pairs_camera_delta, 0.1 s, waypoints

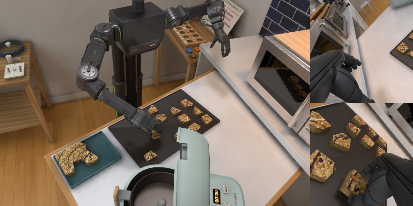R 3 148 1182, -5 71 70, 85 -34 41, 22, tips 13 15 105, 13 63 105, 5 37 57, -8 34 51, -18 33 46. L 341 -284 1288, -6 71 70, -53 -62 58, 81, tips 13 10 103, 18 -89 104, 3 -90 105, -11 -90 102, -24 -88 86. Base. Camera 991, 5 -70 -71

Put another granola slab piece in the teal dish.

R: position x=-27 y=+4 z=-22 rotation rx=-0.8 ry=+11.4 rz=+11.5 grip=-15 thumb thumb_x=+1 thumb_y=+7 thumb_z=-1 index index_x=+1 index_y=-7 index_z=-1 middle middle_x=+0 middle_y=+0 middle_z=-1 ring ring_x=+0 ring_y=+0 ring_z=+0 little little_x=+0 little_y=+0 little_z=-1 | L: position x=-1 y=+0 z=-1 rotation rx=+0.4 ry=+0.3 rz=-0.3 | base forward=+0 left=+0 turn_left=+0.0
